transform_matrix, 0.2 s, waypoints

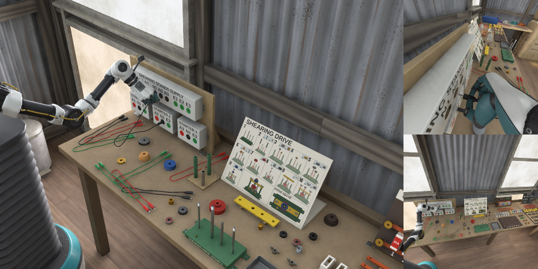R 597 -485 223, 47 -9 -88, -28 -96 -5, 2, tips 18 34 107, 19 57 108, 7 45 62, -10 43 56, -22 42 51. Base. Camera -724 -1572 1271, 68 43 -59, 53 -85 0
matrix: 0.836 -0.280 0.473 0.597 -0.270 -0.959 -0.090 -0.485 0.478 -0.053 -0.877 0.223; gripper: 0.002; thumb: 0.018 0.034 0.107; index: 0.019 0.057 0.108; middle: 0.007 0.045 0.062; ring: -0.010 0.043 0.056; little: -0.022 0.042 0.051
base: 0.000 0.000 0.000

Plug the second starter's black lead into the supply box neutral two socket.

matrix: 0.831 -0.297 0.470 0.599 -0.285 -0.954 -0.097 -0.487 0.477 -0.053 -0.877 0.222; gripper: 0.000; thumb: 0.019 0.039 0.104; index: 0.020 0.052 0.105; little: -0.021 0.041 0.051
base: 0.000 0.000 0.001
